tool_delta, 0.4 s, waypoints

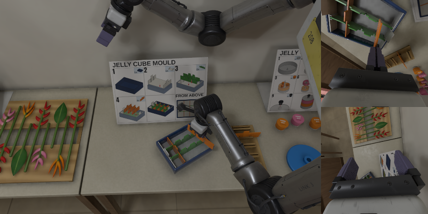R -195 501 673, -60 78 -15, -3 17 99, 94. L 146 818 466, 0 100 0, 71 0 71, 2. Base. Camera 960, -1 81 59, 100 2 0

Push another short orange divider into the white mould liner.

L537462507500500524499 B500500500
